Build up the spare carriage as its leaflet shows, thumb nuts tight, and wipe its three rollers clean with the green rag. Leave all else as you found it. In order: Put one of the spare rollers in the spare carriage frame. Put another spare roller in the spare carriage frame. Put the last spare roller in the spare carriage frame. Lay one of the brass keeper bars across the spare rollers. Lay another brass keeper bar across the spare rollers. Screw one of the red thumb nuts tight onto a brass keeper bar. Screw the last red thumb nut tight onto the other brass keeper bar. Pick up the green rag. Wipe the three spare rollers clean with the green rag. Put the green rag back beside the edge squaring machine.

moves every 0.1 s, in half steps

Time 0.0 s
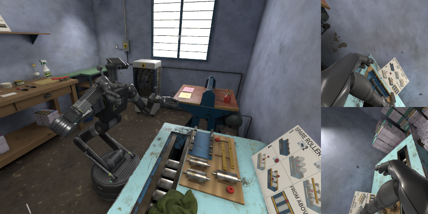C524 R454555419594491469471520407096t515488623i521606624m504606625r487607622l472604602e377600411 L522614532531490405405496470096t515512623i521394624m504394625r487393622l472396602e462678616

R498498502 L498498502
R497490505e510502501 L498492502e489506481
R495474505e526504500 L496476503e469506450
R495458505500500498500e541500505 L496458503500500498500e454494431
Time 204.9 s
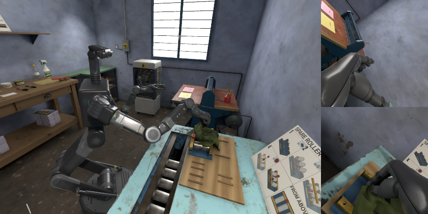C524 R577632472520598503598480492000t513541625i524549625m507548625r490543556l478542551e487622427 L502594562586490449449496414096t515512623i521394624m504394625r487393622l472396602e405663550

R498520472
R513506419
R505500400
R481500406
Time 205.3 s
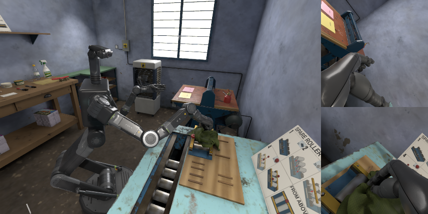C524 R577635458520598504598480492000t513541626i524549625m507548625r490543556l478542551e484624418 L502594562586490449449496414096t515512623i521394624m504394625r487393622l472396602e405663550

R445496419
R419496426
R429504423
R457502419
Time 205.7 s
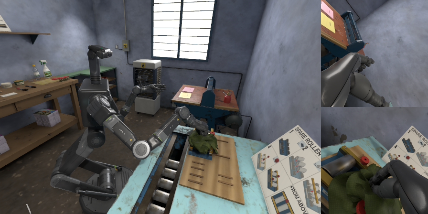C524 R565635442521598504598479492000t513541625i524550626m507548626r490543556l478542551e475628401 L501594562586490449449496414096t515512623i521394624m504394625r487393622l472396602e405663550

R491500404e467486432
R510502398e472478439
R492514412
R466520446
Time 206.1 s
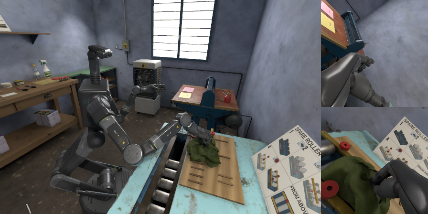C524 R563637423520598504598480492000t513541625i524550626m507548626r490543556l478542551e468625388 L502594562586490449449496414096t515512623i521394624m504394625r487393622l472396602e405663550

R472514486
R494502517
R512498547
R521498566
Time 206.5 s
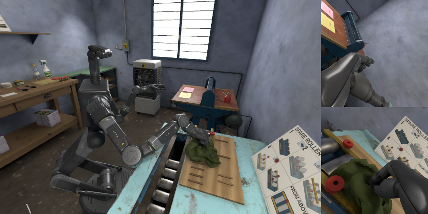C524 R562637426520598504598480492000t513541625i524550626m507548626r490543556l478542551e466626387 L501593562586490449449496414096t515512623i521394624m504394625r487393622l472396602e405663550

R524500573
R523510584
R526520585i496487494
R529520581
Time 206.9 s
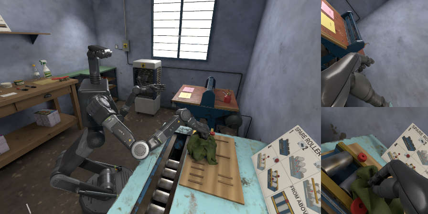C524 R567638443520598503598481492000t513541625i525549625m507548626r490543556l478542551e474627399 L501594562586490450449496414096t515512623i521394624m504394625r487393622l472396602e405663550

R526504573
R520500576i494488495
R521508578
R523516582
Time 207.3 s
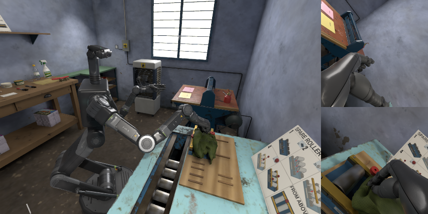C524 R572637457520598504598480492000t511541625i523549625m507549626r490543556l478542551e481627412 L501593562586490449449496414096t515512623i521394624m504394625r487393622l472396602e405663550

R527514577
R524500573t505523491i498489495m498489494
R520498574t505521493i498490496m498490495
R520502570t506524492i497489496m499489495
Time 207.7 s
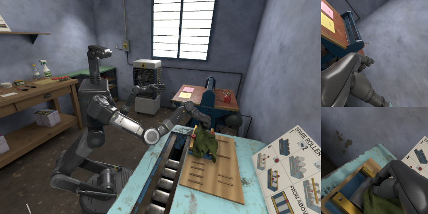C524 R577636469521598503598480492000t510541625i524546624m505549626r490543556l478542551e486624425 L501593562586490449449496414096t515512623i521394624m504394625r487393622l472396602e406663550

R525504539t507526490i496491496m500488493
R522494487t507526490m501487493
R481486450i495489495m503489494
R434488432t505519493i497492496m502491495e471530417
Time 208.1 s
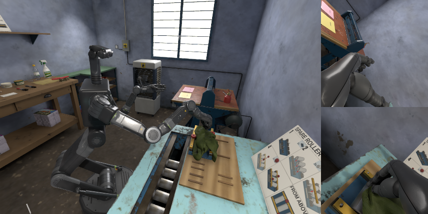C524 R580636470520598503598480492000t511543625i524548625m505549627r490543556l478542551e487623426 L502594563586490449449495414096t515512623i521394624m504394625r487393622l472396602e406663550

R429494421t505516494i497492497m501491495
R456496417t506519493i497491496m500489494
R494500408t505521492i496490496m498488493
R514500397t504519493i497491496m497489494
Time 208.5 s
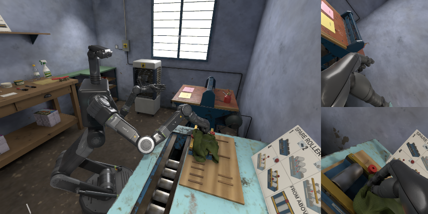C524 R571635450521598504598480492000t513542625i525549625m508550627r490543556l478542551e480627410 L501594562586490449449496414096t515512623i521394624m504394625r487393622l472396602e405663550

R504498398t504517494m497490495
R478498410t504515495i497493497m498492496
R443496421t504515496i497494498
R422500428t504516495
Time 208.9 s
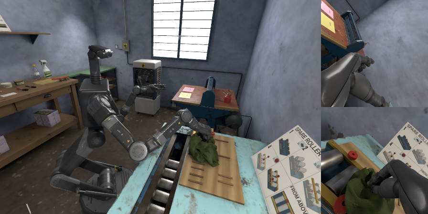C524 R564634432521598504598479492000t512541626i525549625m506549626r490543556l478542551e473626395 L502594562586490449449496414096t515512623i521394624m504394625r487393622l472396602e405663550

R442514431t504518494i496492497m500492495e441496423
R482520444t504520493i496491496m500490495
R503514475t504517494i496492497m499491495
R508504513t503514495i497493497m498492496
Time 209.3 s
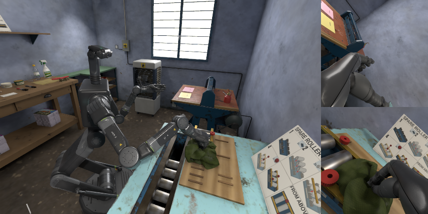C524 R560638423520598504598480492000t512542625i525549625m507550627r490543556l478542551e464626385 L502594562586490449449496414096t515512623i521394624m504394625r487393622l472396602e406663550

R514498546
R519498564
R522498572
R522506576t505518495i498494498m499492496
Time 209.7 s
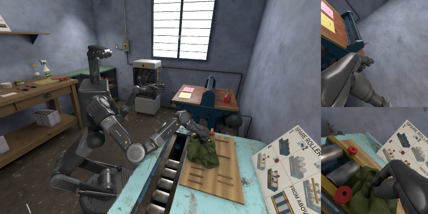C524 R564635433521598503597479492000t509540625i524546624m507550627r490543556l478542551e470627393 L501593562586490449449496414096t515512623i521394624m504394625r487393622l472396602e406663550

R525512583t507520494i498494498m499490495
R527518581t507522493i497493497m498489494
R526506573t506519494i497493497m497489494
R520498574t506514496i498496498m498491495
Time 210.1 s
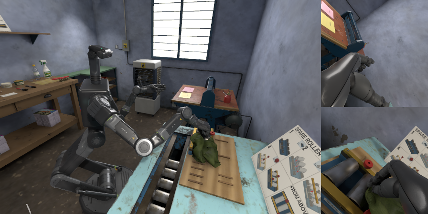C524 R570637448520598504598480492000t510542625i524547625m505550627r490543556l478542551e478628406 L502594562586490449449496414096t515512623i521394624m504394625r487393622l472396602e406663550

R520506576t506516495i498494498m500490495
R523512584t507518494i497494497m500488494
R527514577t507520493i497492497m498487493
R524500573t506517494i497494497m498488493
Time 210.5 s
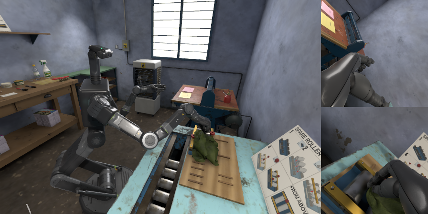C524 R576637464520598503598480492000t509543625i525546624m504551628r490543556l478542551e483626419 L502594562586490449449496414096t515512623i521394624m504394625r487393622l472396602e406663550

R520500574t507515495i498495498m499489494
R518506570t507517494i497494498m502489494
R511514551t508518493i497493497m501487493
R507512519t507521492m499485492
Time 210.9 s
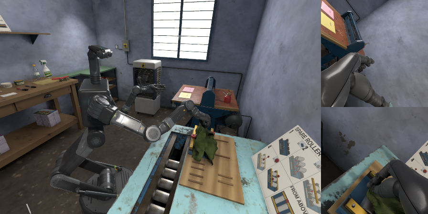C524 R579638476520598503598480492000t509543625i524545624m509552627r490543556l478542551e487623430 L502594563586490450449496414096t515512623i521394624m504394625r487393622l472396602e405663550

Rt508523491i496492496m497484492
Rt507521492i496493497m496486492
Rt507515495i497496498m498489494
R498498500t507513497i498497499m496490495
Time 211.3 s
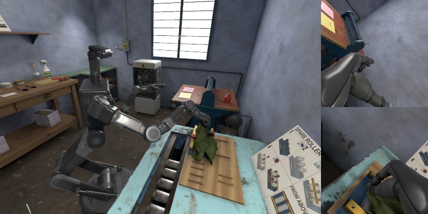C524 R579638476520598503598480492000t508543624i523546624m508552628r490543556l478542551e487623430 L501594562586490449449496414096t515512623i521394624m504394625r487393622l472396602e406663550

R505496522
R515494548t508515495i498495498m499488494
R521486566t507512496i498496498m500489494
R519482564
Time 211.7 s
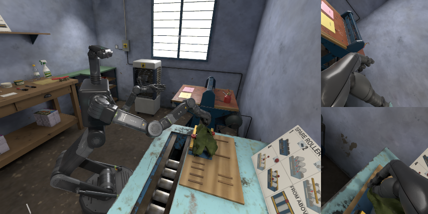C524 R582637485520598503598481492000t508543624i523546624m508552628r490543556l478542551e489620438 L502594562586490449449496414096t515512623i521394624m504394625r487393622l472396602e406663550

R505482524
R486488474m498490495
R469494434e489528431
R453500422i499496499
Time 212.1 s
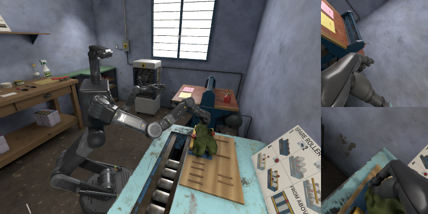C524 R579635479521598503598480492000t508542624i523546624m507552628r490543556l478542551e488620435 L502594562586490449449496414096t515512623i521394624m504394625r487393622l472396602e405663550

R470500411t508516495i499495498m498489494
R500500397t508518494i498494497m498487493
R508498396t508518494
R489500407t507512497i498496499m500489495
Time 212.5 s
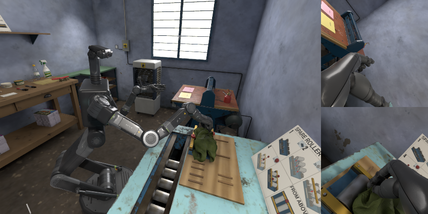C524 R577635460520598504598480492000t508544624i523546624m505552628r490543556l478542551e485624419 L502594562586490449449496414096t515512623i521394624m504394625r487393622l472396602e405663550

R455498419t507513496i498495498m500488494
R425498423t508516495m499487493e451520408
R425498425t507513496m498488494
R447498422t508516495i498494497m499487493
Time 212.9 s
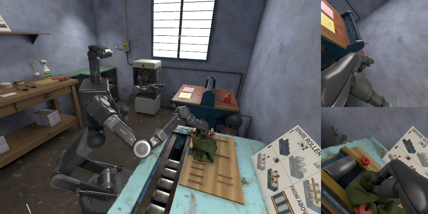C524 R565635443521598504597479492000t509544624i524547625m505553628r490543556l478542551e476628402 L501593562586490449449496414096t515512623i521394624m504394625r487393622l472396602e405663550

R482500410t508518494i497492497m500486493
R510500398t508520493m499485492
R501514405t508522492i496490496m498484491
R471526433t508524491m497483491
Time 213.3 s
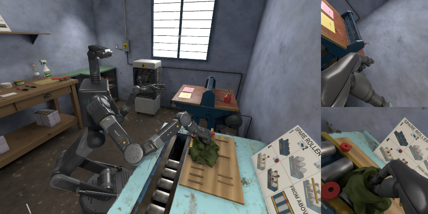C524 R563636424520598504598480492000t508544624i523546624m509552628r490543556l478542551e468626390 L502594562586490449449496414096t515512623i521394624m504394625r487393622l472396602e405663550

R468520474m495484491
R487506510t509520493i498492496m496486492
R508498541t509518494i498493497m497487493
R518498562t508512496i499495498m499489494
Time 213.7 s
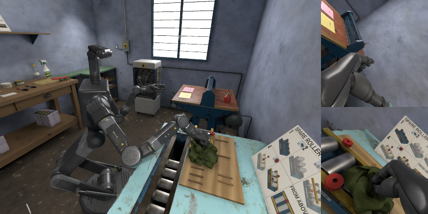C524 R562637426521598503598480492000t508544624i523546624m506553628r490543556l478542551e466627388 L501593562586490449449496414096t515512623i521394624m504394625r487393622l472396602e405663550

R524500569m501489494
R525508579t508515495i499496498m498488493
R525518583t509517494i498495498m497487493
R528524585t510518494i498495498m498485493
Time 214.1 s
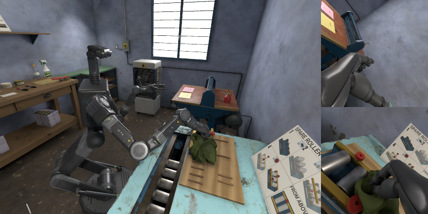C524 R566637442520598503598480492000t507545624i523545624m504553628r490543556l478542551e474628399 L501594562586490450449496414096t515512623i521394624m504394625r487393622l472396602e405663550

R528514575t509520493i497493497m499483491
R524500573t509516495i498495498m501486493
R518504576t509516495
R521514584t509518494i498496498m498485492
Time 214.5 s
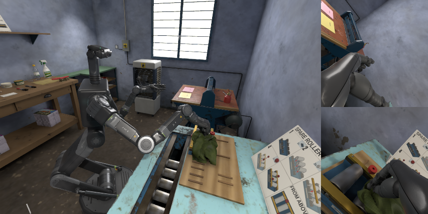C524 R572636456521598503598479492000t507545624i523543623m503553628r490543556l478542551e480627411 L501593562586490449449496414096t515512623i521394624m504394625r487393622l472396602e405663550

R525518581t510520493i497495498
R526506573t510520492i497494497m500483491
R522496570t509514496i499496498m496487493
R521504578t510513496
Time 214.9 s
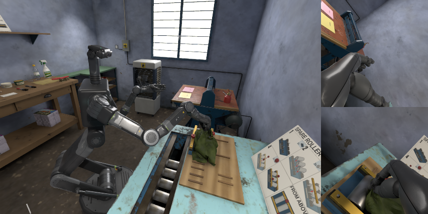C524 R577636469521598503597479491000t506544624i522543623m507552628r490543556l478542551e485625424 L501593561586490449449496414096t515512623i521394624m504394625r487393622l472396602e405663550

R524508586t510516495m499487494
R525510581t510518494i499497499m496485493
R526492571t510518494
R518480560t510517494
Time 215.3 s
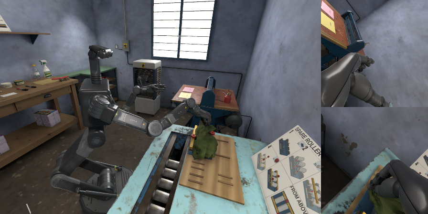C524 R582637484520598503598481492000t507546623i523542623m504554629r490543556l478542551e488620439 L502594563586490450449496414096t515512623i521394624m504394625r487393622l472396602e405663550

R503480520t510514495i499498499m502485492
R486486470t509510497i499499499m503487493e499506466
R486494427t509509498i499500500
R496500408
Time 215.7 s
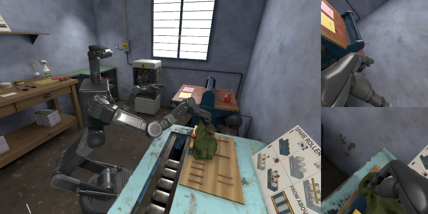C524 R581635478520598503598480492000t507547623i522543623m507555629r490543556l478542551e489619435 L501594562586490449449496414096t515512623i521394624m504394625r487393622l472396602e405663550

R476500410t509510497i499498499
R439500421t509509497i500499499m498487493
R430498427i500498499
R447498420t509511497m499485493
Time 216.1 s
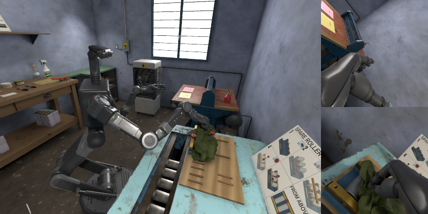C524 R571635461521598504598479492000t507547623i523543623m506555629r490543556l478542551e483627418 L501594562586490449449496414096t515512623i521394624m504394625r487393622l472396602e405663550

R481498408t509513496i499497499m499484492
R510498398t509514496
R510500396e479488434
R487500407e470492429
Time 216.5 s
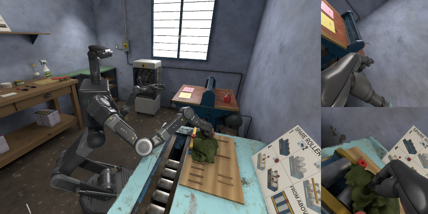C524 R572635443520598504598480492000t507547623i523543623m503554629r490543556l478542551e478626405 L502594562586490449449496414096t515512623i521394624m504394625r487393622l472396602e405663550

R453498420t508509498i499499500m503487494
R423496426
R434512430t508511497i499497499m501486493
R471522435t509514495i498496498m497484491
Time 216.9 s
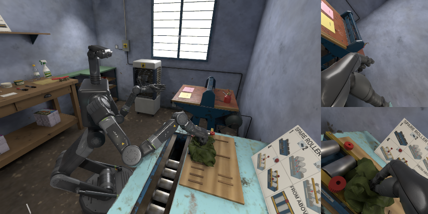C524 R559636426521598504598480492000t508547624i523544623m509555629r490543556l478542551e466627388 L501593562586490449449496414096t515512623i521394624m504394625r487393622l472396602e405663550

R499520466t509515495
R508508501t508508497i499498499m497487493
R511500539
R516496560t508508498
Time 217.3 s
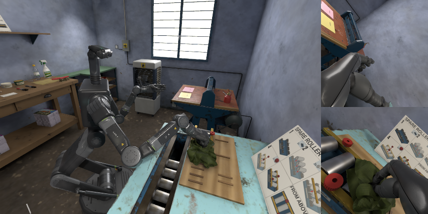C524 R562638427520598503598480492000t507547623i522543623m509555629r490543556l478542551e466627388 L502594562586490449449496414096t515512623i521394624m504394625r487393622l472396602e405663550

R522498572
R523504580t509511497m496486493
R525514581t509513496i499498499m496486493
R525518579t509515495i499496498m497484492
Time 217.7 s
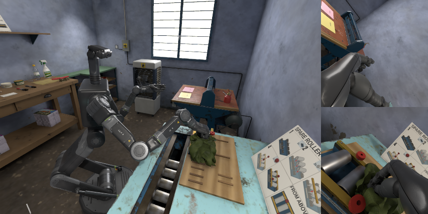C524 R567638442520598503598480492000t507547623i522543623m506555629r490543556l478542551e474628399 L501594562586490449449496414096t515512623i521394624m504394625r487393622l472396602e405663550

R526506573t509515495
R522496572t508508498i499499500m498486494
R519502578t508509497m495486493
R521512584t509512496i499500500m496485493
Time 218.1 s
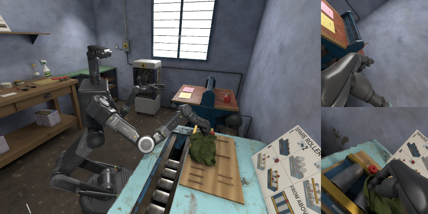C524 R571636456521598503598480492000t507547623i521541622m506555629r490543556l478542551e480627411 L501593562586490449449496414096t515512623i521394624m504394625r487393622l472396602e405663550

R525516579t509514495i500498499m498484491
R526504571t509515495m499483491
R522496572t509508498i501501500m501486493
R518502574t508508498
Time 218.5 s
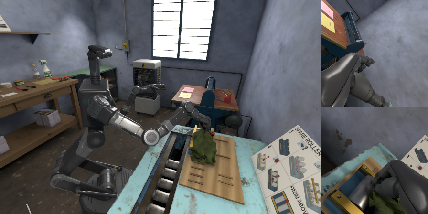C524 R577636469521598503597479491000t509549623i522540621m503554629r490543556l478542551e485625424 L501593562586490449449496414096t515512623i521394624m504394625r487393622l472396602e406663550

R515508563t507510497i500502501m504486493
R509518533t507512496i500500501m501484492
Rt507513495i499498500m498482491
Rt506510497i499499500m495483492
